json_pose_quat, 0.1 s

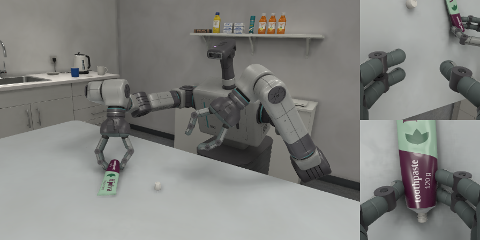R 834 -36 22, 29 24 -93, 67 -75 1, 31, tips 0 -24 145, 12 24 147, -12 23 147. L 707 186 131, 39 -54 -75, 18 -75 63, 37, tips 0 31 145, 12 -24 146, -12 -24 146. Camera 1306 567 395, -77 -57 -28, -61 79 4
{"right": {"position": [0.834, -0.036, 0.022], "rotation": [0.064, -0.917, -0.351, -0.180], "gripper": 0.031, "thumb": [0.000, -0.024, 0.145], "index": [0.012, 0.024, 0.147], "middle": [-0.012, 0.023, 0.147]}, "left": {"position": [0.707, 0.186, 0.131], "rotation": [0.317, 0.923, 0.151, 0.159], "gripper": 0.037, "thumb": [0.000, 0.031, 0.145], "index": [0.012, -0.024, 0.146], "middle": [-0.012, -0.024, 0.146]}}

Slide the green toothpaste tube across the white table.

{"right": {"position": [0.813, -0.041, 0.021], "rotation": [0.062, -0.927, -0.322, -0.181], "gripper": 0.016, "thumb": [0.000, -0.018, 0.144], "index": [0.012, 0.019, 0.145], "middle": [-0.012, 0.018, 0.146]}, "left": {"position": [0.736, 0.172, 0.117], "rotation": [0.273, 0.921, 0.255, 0.109], "gripper": 0.031, "thumb": [0.000, 0.024, 0.144], "index": [0.012, -0.022, 0.146], "middle": [-0.012, -0.022, 0.146]}}
